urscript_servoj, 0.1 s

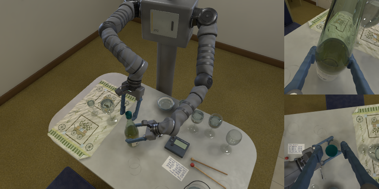R joints 96 -1 -93 57 -134 98 35, 704 45 295, 38 -5 -92, -11 -99 1, 50. L joints 52 17 -44 49 -102 73 -95, 706 40 101, 20 -83 -52, -97 -23 0, 78. Camera 1149 351 1061, -58 -29 -76, -41 91 -4
servoj([1.6807, -0.0117, -1.6184, 0.9959, -2.3402, 1.7137, 0.6173]) # right
rq_move(152) # right
servoj([0.9050, 0.2957, -0.7634, 0.8515, -1.7819, 1.2706, -1.6663]) # left
rq_move(94) # left

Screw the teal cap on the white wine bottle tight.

servoj([1.6422, 0.1297, -1.5442, 1.1010, -2.1579, 1.5262, 0.0548]) # right
servoj([0.9075, 0.2961, -0.7672, 0.8530, -1.7868, 1.2708, -1.6601]) # left
rq_move(132) # left
